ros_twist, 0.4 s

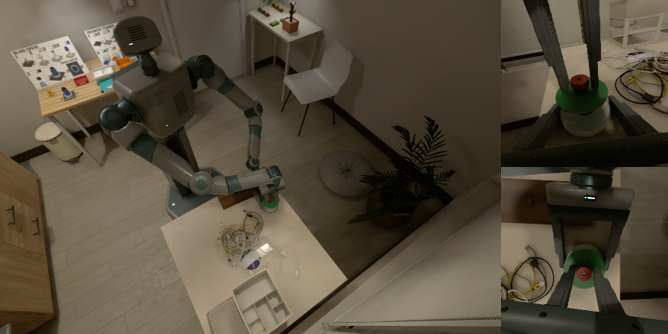R 648 104 82, 0 0 -100, 50 87 0, 37. L 645 105 20, 81 -39 -44, -43 -90 0, 99. Base. Camera 956 -408 1290, -37 42 -83, 77 64 -2

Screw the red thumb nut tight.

right_twist: {linear: {x: -0.002, y: 0.000, z: -0.001}, angular: {x: -0.01, y: 0.00, z: 2.06}}
right_gripper: {position: 0.037}
left_twist: {linear: {x: 0.000, y: 0.000, z: 0.000}, angular: {x: 0.00, y: 0.00, z: 0.00}}
left_gripper: {position: 0.089}
cmd_vel: {linear: {x: 0.000, y: 0.000}, angular: {z: 0.000}}
